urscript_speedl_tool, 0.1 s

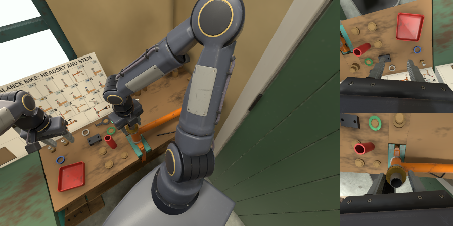R -153 579 315, 0 100 0, 72 0 69, 55. L -391 552 239, 0 100 0, -96 0 -29, 52. Base. Camera 1512, 0 84 55, 100 0 0

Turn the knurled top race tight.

speedl(in_tool([0.000, 0.000, 0.000, 0.00, -0.02, -0.05]), a=5) # right
rq_move(172) # right
speedl(in_tool([0.000, 0.000, 0.000, 0.00, 0.00, 0.00]), a=5) # left
rq_move(135) # left
set_base([0.000, 0.000, 0.00])
